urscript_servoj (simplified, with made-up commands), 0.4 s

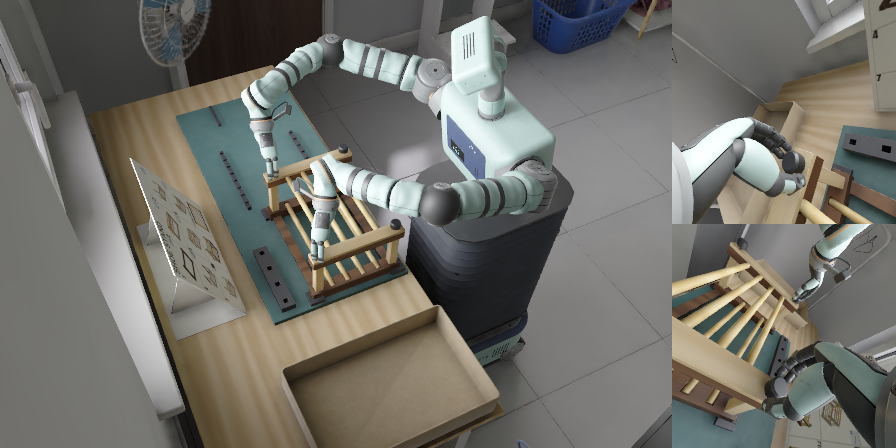R joints 95 67 -76 76 149 -77 -30, 597 -216 205, 0 0 -100, 25 97 0, 33, tips 13 16 105, 18 62 106, 3 62 105. L joints 118 35 -97 77 125 -120 164, 598 93 206, 0 0 -100, -50 -87 0, 33, tips 13 -17 104, 18 -62 105, 3 -62 105. Torso joints 187. Base. Camera 1005 1002 1489, -29 -58 -76, -90 43 1
right: servoj([1.6663, 1.1731, -1.3313, 1.3301, 2.5957, -1.3437, -0.5273])
right: rq_move(149)
right: set_thumb([0.013, 0.016, 0.105])
right: set_index([0.018, 0.062, 0.106])
right: set_middle([0.003, 0.062, 0.105])
left: servoj([2.0678, 0.6050, -1.6960, 1.3466, 2.1743, -2.0980, 2.8642])
left: rq_move(152)
left: set_thumb([0.013, -0.017, 0.104])
left: set_index([0.018, -0.062, 0.105])
left: set_middle([0.003, -0.062, 0.105])
set_torso([0.187])
set_base([0.000, 0.000, 0.0000])

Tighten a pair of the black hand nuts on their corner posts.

right: servoj([1.6660, 1.1726, -1.3321, 1.3289, 2.5961, -1.3438, -0.5256])
right: set_thumb([0.013, 0.017, 0.105])
left: servoj([2.0691, 0.6004, -1.7001, 1.3436, 2.1748, -2.1010, 2.8667])
set_base([0.000, 0.000, 0.0003])
